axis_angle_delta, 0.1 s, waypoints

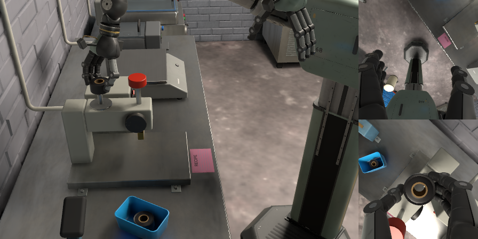R 687 -474 300, 35 0 -94, -1 -100 0, 53, tips 0 -34 145, 23 27 146, 0 37 147, -23 32 146. L 485 -12 500, 0 0 -100, 0 -100 0, 126, tips 0 76 145, 23 -74 147, 0 -74 147, -23 -74 147. Camera 1307 421 902, -60 -56 -57, -68 74 -1

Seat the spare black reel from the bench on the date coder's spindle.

right position: -0.9 -1.8 -1.0; rotation: -0.86 0.42 -0.30 0.2; gripper: 4.0; thumb: 0.0 2.0 -0.5; index: 0.0 -0.7 -0.1; middle: 0.0 -1.6 -0.2; ring: 0.0 -1.1 -0.2
left position: 0.1 0.1 0.0; rotation: -0.95 -0.31 0.10 0.1
